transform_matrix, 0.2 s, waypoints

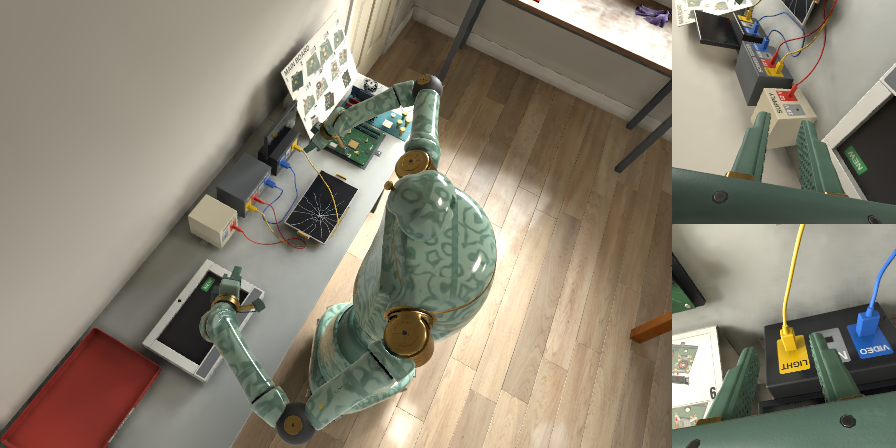R 363 -530 103, 41 -16 -90, 35 94 0, 45. L 496 69 225, 0 -87 -50, -1 50 -87, 25. Base. Camera 350 618 1525, -7 -51 -86, -98 -12 15
right matrix: -0.843 0.353 0.406 0.363 0.316 0.936 -0.158 -0.530 -0.435 -0.005 -0.900 0.103; gripper: 0.045
left matrix: -1.000 -0.008 0.000 0.496 -0.004 0.499 -0.867 0.069 0.007 -0.867 -0.499 0.225; gripper: 0.025
base: 0.000 0.000 0.000

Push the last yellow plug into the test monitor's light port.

right matrix: -0.843 0.353 0.406 0.328 0.316 0.936 -0.158 -0.516 -0.435 -0.005 -0.900 0.129; gripper: 0.050
left matrix: -1.000 -0.008 0.000 0.496 -0.004 0.499 -0.866 0.069 0.006 -0.866 -0.499 0.225
